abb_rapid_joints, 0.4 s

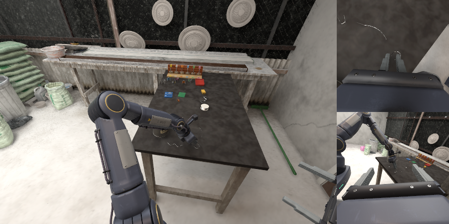R joints -3 26 -12 107 72 82 27, 439 -50 1058, 2 100 -7, 94 1 34, 110. L joints 60 33 45 105 137 -22 -15, 524 354 844, 53 -18 -83, -32 -95 0, 18. Torso joints 446. Camera 33 63 1473, 56 56 -61, 71 -70 0
T_ROB_R: MoveAbsJ [-3.2,25.6,-11.8,106.7,71.6,81.9,27.5], vmax, fine, tool0;
T_ROB_R: g_MoveTo 110.0;
T_ROB_L: MoveAbsJ [60.0,33.3,45.0,105.2,136.7,-21.6,-14.7], vmax, fine, tool0;
T_ROB_L: g_MoveTo 17.8;
Set_torso [445.8];

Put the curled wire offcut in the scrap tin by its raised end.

T_ROB_L: MoveAbsJ [54.2,37.0,39.1,103.0,132.7,-18.8,-10.7], vmax, fine, tool0;
